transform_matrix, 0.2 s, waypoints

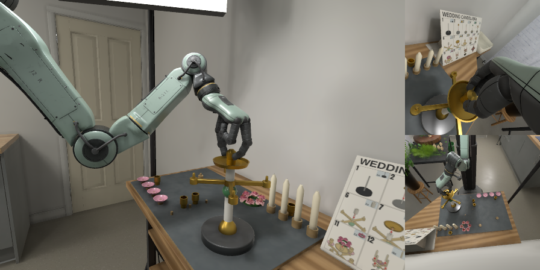R 599 -208 1129, 0 1 -100, 32 -95 -1, 22, tips 20 36 149, 30 78 150, 8 77 150, -13 51 67. Base. Camera 211 -643 1277, 55 82 -18, 83 -55 3
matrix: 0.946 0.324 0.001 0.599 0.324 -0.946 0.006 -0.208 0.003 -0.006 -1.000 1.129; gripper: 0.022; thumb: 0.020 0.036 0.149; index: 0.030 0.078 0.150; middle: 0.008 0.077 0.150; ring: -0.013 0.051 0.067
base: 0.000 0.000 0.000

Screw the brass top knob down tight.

matrix: 0.922 0.387 -0.005 0.599 0.387 -0.922 0.000 -0.209 -0.005 -0.002 -1.000 1.129; gripper: 0.023; index: 0.030 0.079 0.150; middle: 0.008 0.078 0.150; ring: -0.013 0.051 0.068
